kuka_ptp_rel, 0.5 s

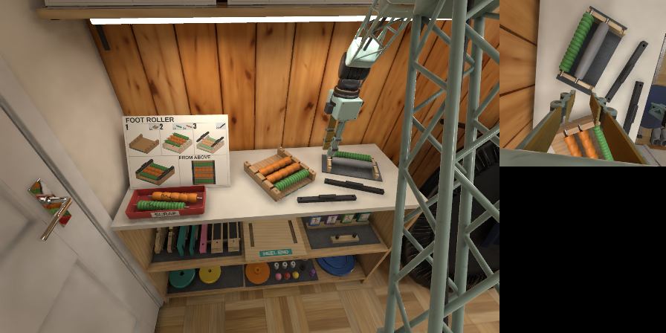R joints 16 38 94 1 48 -107, 811 -216 115, -1 2 -100, -100 -1 1, 40. Torso joints 6. Base. Head -5 40. Camera 65 202 665, 76 -7 -64, -9 -100 0

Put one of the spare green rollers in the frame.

PTP_REL {A1 6.03, A2 5.58, A3 -9.31, A4 -0.26, A5 3.76, A6 8.23}
